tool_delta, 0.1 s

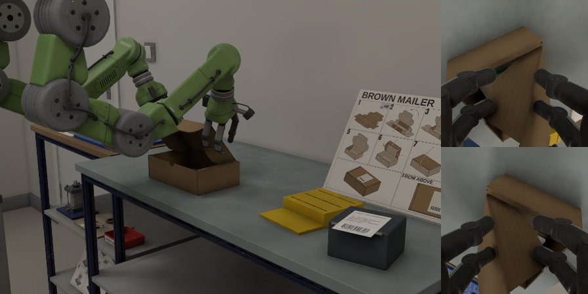R -4 324 1419, -4 90 44, -46 37 -81, 37, tips 19 -27 146, 18 26 146, -18 28 147, -18 -29 147. L -160 323 1596, 44 90 -9, 85 -38 37, 36, tips 19 26 146, 18 -26 146, -18 -29 147, -18 29 146. Base. Camera 462, 0 23 97, 100 1 0

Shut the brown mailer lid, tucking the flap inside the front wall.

R511509501503502497500t500500500i500500500m500499500r500502500 L502489510499501506499t499500500i500500500m500502500r500497501 B500500500
